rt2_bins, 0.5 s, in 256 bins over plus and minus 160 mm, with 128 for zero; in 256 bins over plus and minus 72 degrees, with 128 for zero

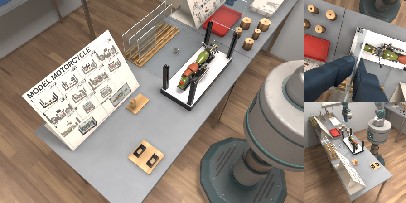R 453 -199 1083, -1 0 -100, 0 100 0, 3. Base. Camera 132 698 1706, 36 -42 -83, -78 -62 -2

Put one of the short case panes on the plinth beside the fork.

0 128 128 117 129 127 128 255 128 128 128
